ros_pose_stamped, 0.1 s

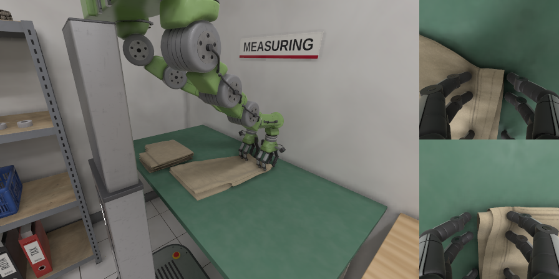R 620 -88 19, -3 0 -100, -100 0 3, 56, tips 18 -36 147, 18 36 147, -18 36 146, -18 -36 147. L 620 45 17, -2 0 -100, 100 0 -2, 56, tips 18 36 146, 18 -36 147, -18 -35 146, -18 35 146. Base. Camera -202 -659 566, 55 74 -39, 80 -60 1
right_pose: {position: {x: 0.6196, y: -0.0881, z: 0.0186}, orientation: {x: 0.705, y: -0.709, z: -0.011, w: 0.008}}
right_gripper: {position: 0.0562}
right_thumb: {thumb_x: 0.0183, thumb_y: -0.0360, thumb_z: 0.1467}
right_index: {index_x: 0.0184, index_y: 0.0362, index_z: 0.1466}
right_middle: {middle_x: -0.0184, middle_y: 0.0356, middle_z: 0.1463}
right_ring: {ring_x: -0.0184, ring_y: -0.0359, ring_z: 0.1465}
left_pose: {position: {x: 0.6199, y: 0.0454, z: 0.0173}, orientation: {x: -0.708, y: -0.706, z: 0.007, w: 0.009}}
left_gripper: {position: 0.0558}
left_thumb: {thumb_x: 0.0184, thumb_y: 0.0358, thumb_z: 0.1463}
left_index: {index_x: 0.0184, index_y: -0.0360, index_z: 0.1465}
left_middle: {middle_x: -0.0184, middle_y: -0.0355, middle_z: 0.1462}
left_ring: {ring_x: -0.0184, ring_y: 0.0354, ring_z: 0.1462}
base: {forward: 0.0000, left: 0.0000, turn_left: 0.000}

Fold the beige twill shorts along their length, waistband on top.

right_pose: {position: {x: 0.6193, y: -0.0884, z: 0.0166}, orientation: {x: 0.706, y: -0.709, z: -0.011, w: 0.007}}
right_gripper: {position: 0.0560}
right_thumb: {thumb_x: 0.0183, thumb_y: -0.0354, thumb_z: 0.1465}
right_index: {index_x: 0.0184, index_y: 0.0362, index_z: 0.1464}
right_middle: {middle_x: -0.0184, middle_y: 0.0358, middle_z: 0.1464}
right_ring: {ring_x: -0.0184, ring_y: -0.0361, ring_z: 0.1463}
left_pose: {position: {x: 0.6192, y: 0.0451, z: 0.0156}, orientation: {x: -0.708, y: -0.706, z: 0.007, w: 0.009}}
left_gripper: {position: 0.0556}
left_thumb: {thumb_x: 0.0184, thumb_y: 0.0354, thumb_z: 0.1464}
left_index: {index_x: 0.0184, index_y: -0.0360, index_z: 0.1464}
left_middle: {middle_x: -0.0184, middle_y: -0.0356, middle_z: 0.1463}
left_ring: {ring_x: -0.0184, ring_y: 0.0358, ring_z: 0.1463}
base: {forward: 0.0001, left: -0.0001, turn_left: 0.001}
